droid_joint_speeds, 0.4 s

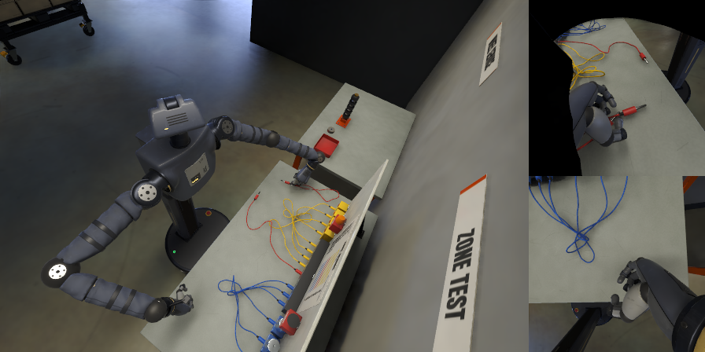R joints 58 93 -83 109 106 -55 47, 356 -373 142, -38 67 -64, 68 -27 -68, 13, tips 17 27 106, 17 67 108, 6 43 74, -10 40 66, -21 39 60. L joints 41 48 -32 37 90 -105 -95, 428 473 41, -40 -7 -91, -16 99 0, 14, tips 17 -27 107, 17 -67 108, 6 -44 74, -10 -40 66, -21 -39 59. Torso joints 813. Base. Camera 623 -424 1311, -23 53 -82, 84 54 11

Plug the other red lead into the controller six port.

[0.00, 0.00, 0.00, 0.00, 0.00, 0.00, 0.00, 0.86, 0.000, 0.000, 0.000, 0.000, 0.000, 0.000, 0.000, 0.000, 0.000, 0.000, 0.000, 0.000, 0.000, 0.000, 0.000, -0.19, -0.02, 0.02, 0.16, 0.02, 0.10, 0.00, 0.86, 0.000, 0.000, 0.000, 0.000, 0.000, 0.000, 0.000, 0.000, 0.000, 0.000, 0.000, 0.000, 0.000, 0.000, 0.000, 0.000, 0.000, 0.000, 0.000]
